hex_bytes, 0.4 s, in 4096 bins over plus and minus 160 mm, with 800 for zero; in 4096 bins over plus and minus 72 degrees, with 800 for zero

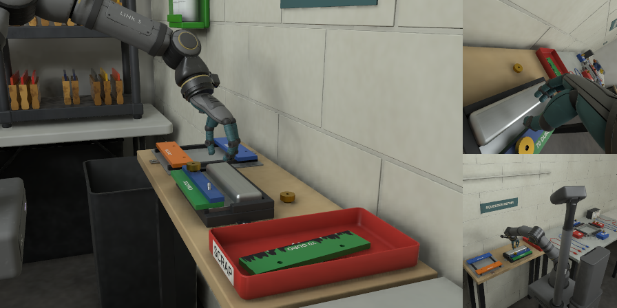R -22 252 897, -1 100 0, 66 1 -75, 38, tips 13 14 104, 19 65 105, 5 65 105. Base. Camera 342, 0 27 96, 100 0 0

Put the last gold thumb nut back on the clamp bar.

94CB4F8628087FC42F865800800800800800800800800800800800800
